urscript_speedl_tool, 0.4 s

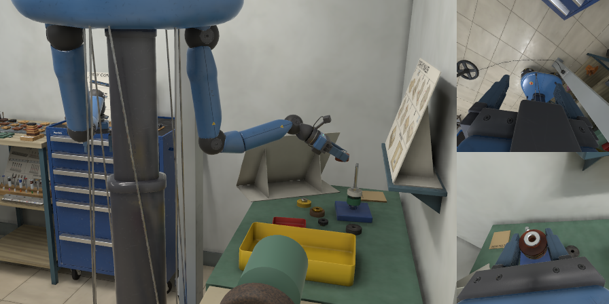R 440 501 1722, 86 50 -8, -9 0 -100, 51. L -555 569 1998, 0 100 0, 99 0 13, 94. Base. Camera 1568, 0 28 96, 100 -2 0

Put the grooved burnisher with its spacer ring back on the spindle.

speedl(in_tool([0.055, -0.033, 0.111, 0.00, 0.00, 0.00]), a=5) # right
rq_move(138) # right
speedl(in_tool([0.000, 0.000, 0.000, 0.00, 0.00, 0.00]), a=5) # left
rq_move(0) # left
set_base([0.000, 0.000, 0.000])
